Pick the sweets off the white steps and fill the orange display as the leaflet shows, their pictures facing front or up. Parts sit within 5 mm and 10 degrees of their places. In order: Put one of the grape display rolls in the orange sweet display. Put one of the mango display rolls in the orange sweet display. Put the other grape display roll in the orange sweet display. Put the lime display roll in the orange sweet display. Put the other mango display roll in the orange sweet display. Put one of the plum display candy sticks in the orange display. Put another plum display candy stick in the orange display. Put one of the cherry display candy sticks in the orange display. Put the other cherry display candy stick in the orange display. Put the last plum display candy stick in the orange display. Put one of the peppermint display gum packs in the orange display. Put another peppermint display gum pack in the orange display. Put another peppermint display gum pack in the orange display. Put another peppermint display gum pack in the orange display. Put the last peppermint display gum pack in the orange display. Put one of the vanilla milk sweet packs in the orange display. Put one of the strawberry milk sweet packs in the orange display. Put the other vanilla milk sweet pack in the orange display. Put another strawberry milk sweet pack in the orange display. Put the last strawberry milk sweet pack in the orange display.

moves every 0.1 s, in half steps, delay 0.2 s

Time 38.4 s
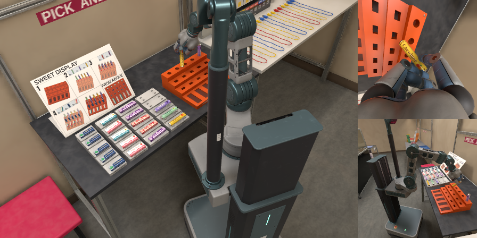C545 R493707583465586536476454586000t500523626i517500661m500483594r482500661e547630498

R536496549530472499500
R536500549528472500500
R533506547526474500500
R527512541523478501500
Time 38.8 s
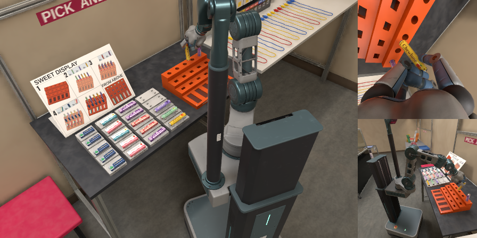C545 R500705593457578546460438567000t500523626i517500661m500483594r482500661e553630500

R513520527515486500500
R502524516508494501500
R497520507
R499512504
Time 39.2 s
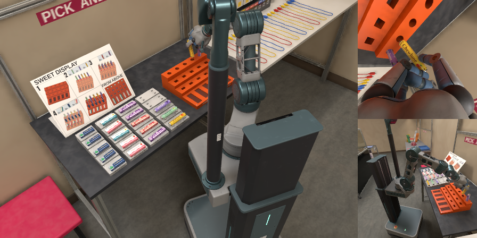C545 R504708601451571550451430552000t500523626i517500661m500482594r482500661e557632506

hold
R500500500
hold
hold
R500500500
